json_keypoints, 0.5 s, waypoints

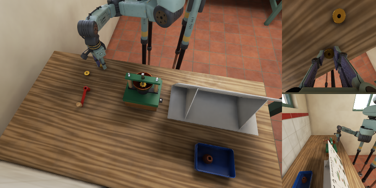R 426 -331 26, 0 1 -100, -59 -81 -1, 28. Base. Camera 932 11 725, -45 -11 -89, -19 98 -2
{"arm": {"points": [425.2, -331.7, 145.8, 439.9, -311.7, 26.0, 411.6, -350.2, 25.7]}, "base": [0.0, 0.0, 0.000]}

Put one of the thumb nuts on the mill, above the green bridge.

{"arm": {"points": [480.3, -214.9, 272.6, 483.3, -195.0, 152.7, 477.5, -233.5, 152.5]}, "base": [-0.1, 0.0, 0.000]}
